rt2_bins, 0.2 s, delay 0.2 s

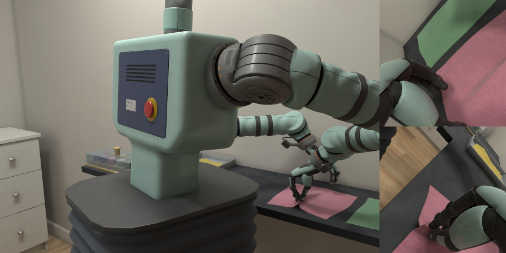R 406 -50 30, 0 0 -100, -22 97 0, 0, tips 13 35 104, 19 43 105, 3 42 104. L 565 -10 39, 1 -2 -100, -31 95 -2, 49, tips 13 -8 104, 18 -70 105, 3 -70 105. Base. Camera -408 -678 429, 55 81 -18, 82 -57 -2

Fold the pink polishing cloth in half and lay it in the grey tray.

0 128 128 133 128 128 128 253 128 128 128 128 128 128 128 128 128 128 127 129 128 128 128 99 128 128 128 128 128 128 128 128 128 128 128 128
